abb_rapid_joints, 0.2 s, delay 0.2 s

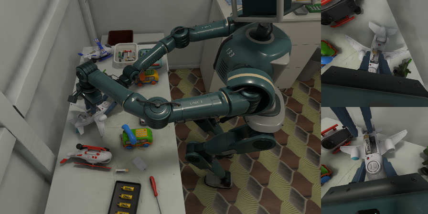R joints 79 -12 -99 43 -91 19 -8, 623 230 794, 47 71 -53, 86 -51 8, 46. L joints 90 31 -83 54 -102 90 83, 641 289 860, 15 9 -99, 86 -50 8, 24. Torso joints 258. Base. Camera 216 783 1614, 15 -60 -79, -97 -24 0
T_ROB_R: MoveAbsJ [78.8,-11.7,-99.5,42.8,-90.6,19.2,-7.7], vmax, fine, tool0;
T_ROB_R: g_MoveTo 46.2;
T_ROB_L: MoveAbsJ [90.1,30.6,-83.0,53.8,-102.2,90.0,83.1], vmax, fine, tool0;
T_ROB_L: g_MoveTo 24.2;
Set_torso [258.5];
Set_base [0.0,0.0,0.0];

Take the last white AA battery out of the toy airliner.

T_ROB_R: MoveAbsJ [78.9,-11.7,-99.5,42.9,-90.6,19.2,-7.6], vmax, fine, tool0;
T_ROB_R: g_MoveTo 36.8;
T_ROB_L: MoveAbsJ [89.7,30.4,-83.1,53.7,-102.5,89.1,83.0], vmax, fine, tool0;
Set_base [-0.1,0.1,0.0];
